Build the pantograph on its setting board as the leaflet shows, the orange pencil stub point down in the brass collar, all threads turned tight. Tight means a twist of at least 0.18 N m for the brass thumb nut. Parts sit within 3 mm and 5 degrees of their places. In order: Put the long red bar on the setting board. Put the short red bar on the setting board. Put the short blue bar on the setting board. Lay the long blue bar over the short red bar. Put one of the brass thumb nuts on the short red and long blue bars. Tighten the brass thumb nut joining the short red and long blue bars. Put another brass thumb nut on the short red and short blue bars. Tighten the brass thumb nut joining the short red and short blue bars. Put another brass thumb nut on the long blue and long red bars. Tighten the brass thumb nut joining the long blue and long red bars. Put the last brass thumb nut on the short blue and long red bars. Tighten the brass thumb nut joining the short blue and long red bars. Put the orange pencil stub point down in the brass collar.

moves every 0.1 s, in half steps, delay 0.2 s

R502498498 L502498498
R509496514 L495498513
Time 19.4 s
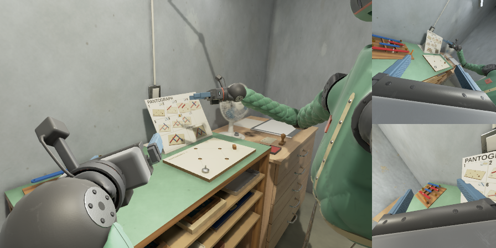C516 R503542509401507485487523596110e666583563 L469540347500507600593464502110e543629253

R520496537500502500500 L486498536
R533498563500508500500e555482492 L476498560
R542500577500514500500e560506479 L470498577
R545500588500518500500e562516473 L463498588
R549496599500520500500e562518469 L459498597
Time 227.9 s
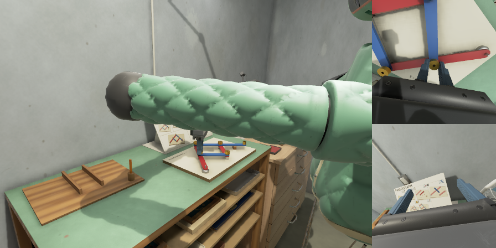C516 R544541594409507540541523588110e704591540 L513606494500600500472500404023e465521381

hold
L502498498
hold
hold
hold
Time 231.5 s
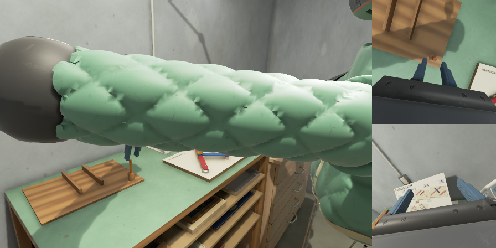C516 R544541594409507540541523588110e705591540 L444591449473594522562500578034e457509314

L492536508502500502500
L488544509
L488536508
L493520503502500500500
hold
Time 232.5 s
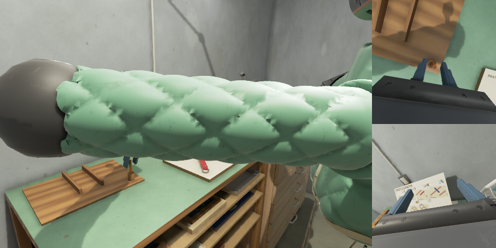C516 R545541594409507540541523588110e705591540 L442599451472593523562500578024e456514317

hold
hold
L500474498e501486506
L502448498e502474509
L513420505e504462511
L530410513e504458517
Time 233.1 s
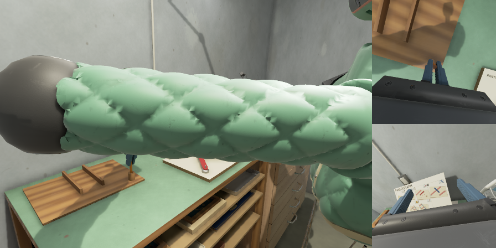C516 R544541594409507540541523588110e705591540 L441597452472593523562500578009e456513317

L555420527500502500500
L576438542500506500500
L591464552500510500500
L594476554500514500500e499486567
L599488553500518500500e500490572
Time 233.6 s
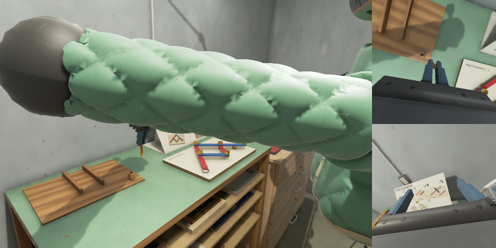C516 R545541594409507540541523588110e705591540 L454579459472593523565500576009e458503321

L600490554502522500500e502494572
L600494554502522500500e503500577
L602494556500522500500e504502581
L602494558500520500500e505504585
L602496556500520498500e509504586
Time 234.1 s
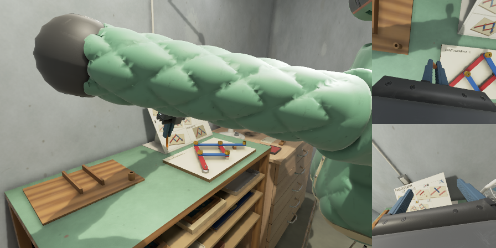C516 R544541594409507540541523588110e704591540 L479576473476593528576500565009e458499336

L600496554502520498500e511506585
L600496554502522500500e513506585
L600494554502522500500e517506588
L600494554500520500500e520506591
L600496554500520500500e524506592
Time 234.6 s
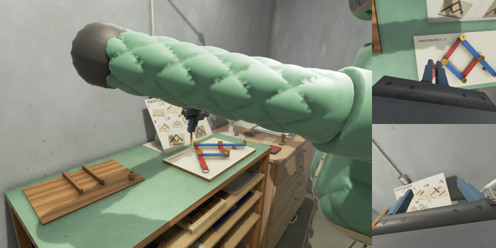C516 R544541594409507540541523588110e704591540 L504576488482593532587500549009e461498356

L600496556502522500500e528506593
L598494555502522498500e531506589
L600494554502520498500e533510590
L599496553502520500500
L600496554502520500500
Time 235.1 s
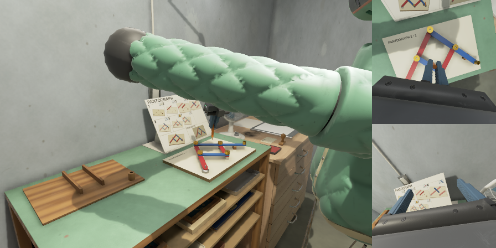C516 R545541594409507540541523588110e704591540 L530575502488593535595500533009e467498378

L600496554500520500500
L599498553500520500500
L600502554502520500500
L597508553502516498500e553516584
L592520548502512498500e555520582
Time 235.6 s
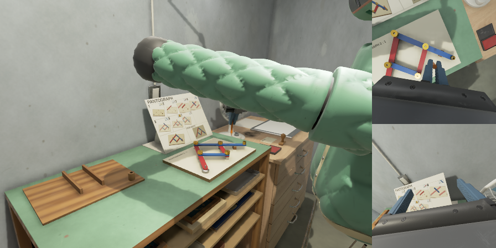C516 R545541594409507540541523588110e704591540 L555576517494593536599500515009e478500400

L577530540e551526573
L548536523502502500500e533534551
L521534507e518528529
L503522497e504526511
L499510496e504518509
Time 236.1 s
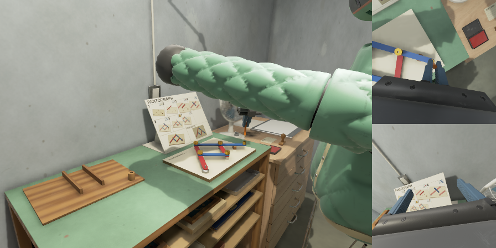C516 R545541594409507540541523588110e704591541 L574583527497593538600500508009e489504417

hold
L502500498
hold
hold
hold
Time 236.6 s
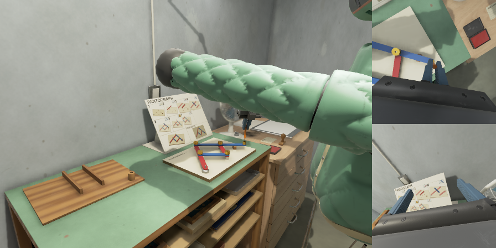C516 R545541594409507540541523588110e704591541 L574586527497592538600500508009e489506418

hold
hold
hold
L501500496
L501504496
L501508496
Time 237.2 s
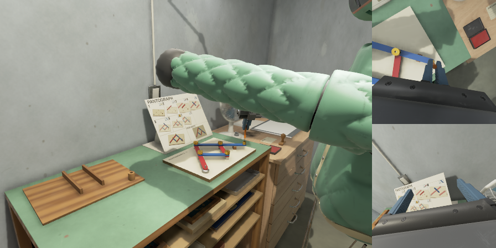C516 R544541594409507540541523588110e704591541 L574586527497592538600500508009e489506418

L500508498
L500510498
L501510496
L501510496
L501508496
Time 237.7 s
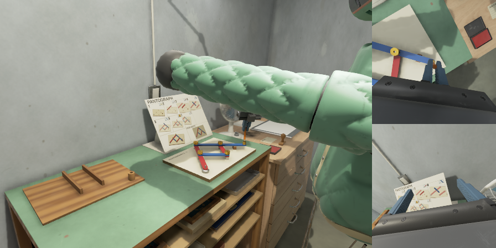C516 R544541594409507540541523588110e704591541 L573588527497593538600500508009e489507418

L502508498
L503508497
L503508497
L501508496
L501510496
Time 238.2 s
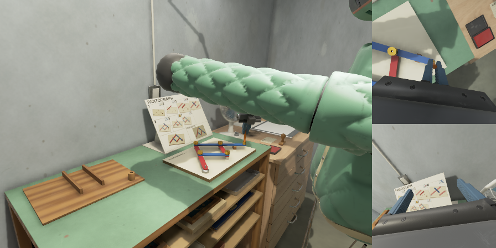C516 R544541594409507540541523588110e704591541 L573591527497593538600500508009e489509418

L501510496
L501510496
L501508496
L501510496
L501510496
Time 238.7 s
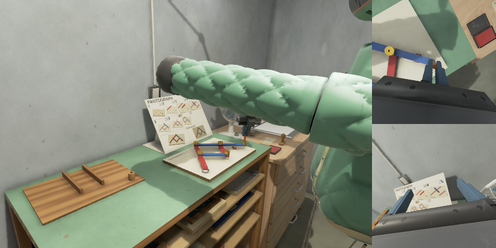C516 R545541594409507540541523588110e704591541 L573594527497592538600500508009e489511419

L501510496
L501506496
hold
hold
L501498496498500500524
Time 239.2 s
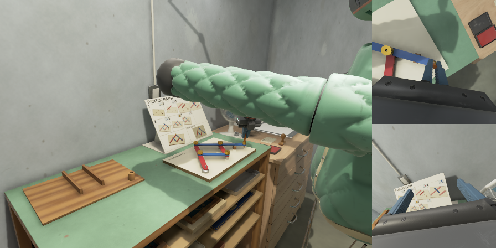C516 R545541594409507540541523588110e704591541 L573597527497592538600500508009e489513419

hold
hold
L503496497500500502500
hold
hold
L500498498
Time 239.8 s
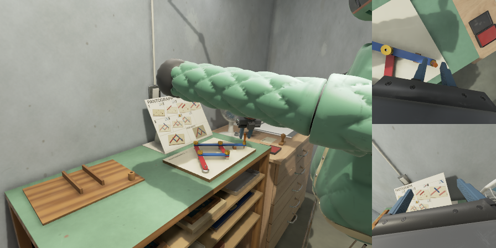C516 R544541594409507540541523588110e704591541 L573598527497593538600500508033e489513419

hold
hold
L501492494
L503474488
L503452476500500500538
L505428460
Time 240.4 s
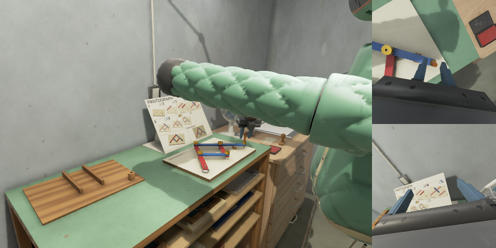C516 R544541594409507540541523588110e704591541 L574597526497593537600500508033e490512419

L505418442
L509420426
L509428416e475456455
L511436408e476458453
L509440408e480460454
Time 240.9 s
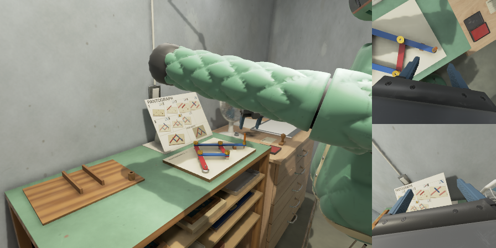C516 R544541594409507540541523588110e704591541 L575579514497593538600500508071e485503412

L510446412e478466454
L509448418
L508462438
L505476460
L503488480
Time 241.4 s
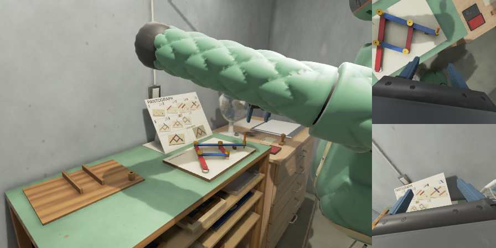C516 R545541594409507540541523588110e704591541 L576565492497592538600500508071e479492399

L502494492
hold
hold
hold
hold
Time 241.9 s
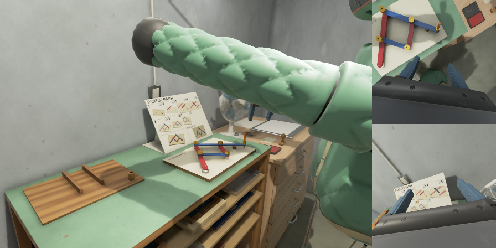C516 R544541594409507540541523588110e704591541 L577564489497593537600500508071e478490396

hold
hold
hold
hold
hold
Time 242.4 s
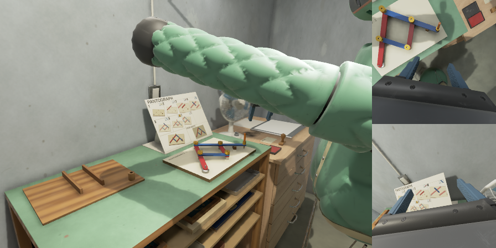C516 R544541594409507540541523588110e704591541 L577564489497593537600500508071e478490396

hold
hold
hold
hold
hold
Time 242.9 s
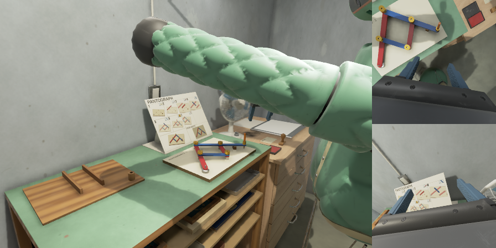C516 R544541594409507540541523588110e704591541 L577564489497593537600500508071e478490396

done
